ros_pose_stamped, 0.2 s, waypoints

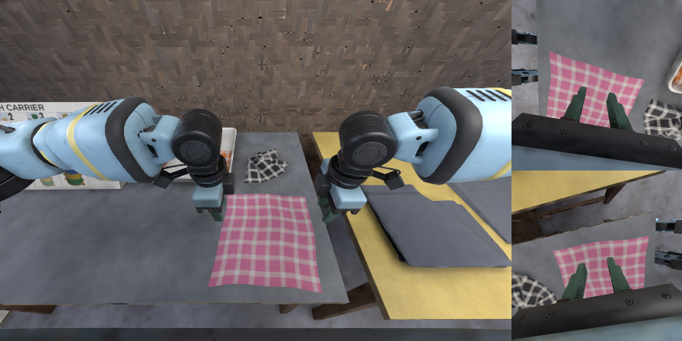R 421 -170 939, 1 0 -100, -100 -1 -1, 36. L 423 89 940, 0 0 -100, 100 0 0, 36. Base. Head 0 46. Camera 197 0 1306, 70 0 -72, 0 -100 0
right_pose: {position: {x: 0.4207, y: -0.1700, z: 0.9390}, orientation: {x: -0.710, y: 0.704, z: -0.001, w: 0.004}}
right_gripper: {position: 0.0355}
left_pose: {position: {x: 0.4226, y: 0.0888, z: 0.9402}, orientation: {x: 0.706, y: 0.709, z: -0.001, w: 0.002}}
left_gripper: {position: 0.0358}
base: {forward: 0.0000, left: 0.0000, turn_left: 0.000}
head: {pan: 0.001, tilt: 0.799}

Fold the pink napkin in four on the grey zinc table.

right_pose: {position: {x: 0.4197, y: -0.1690, z: 0.9150}, orientation: {x: -0.704, y: 0.710, z: -0.001, w: 0.004}}
right_gripper: {position: 0.0360}
left_pose: {position: {x: 0.4236, y: 0.0908, z: 0.9162}, orientation: {x: 0.709, y: 0.705, z: -0.001, w: 0.002}}
base: {forward: -0.0001, left: -0.0001, turn_left: 0.000}
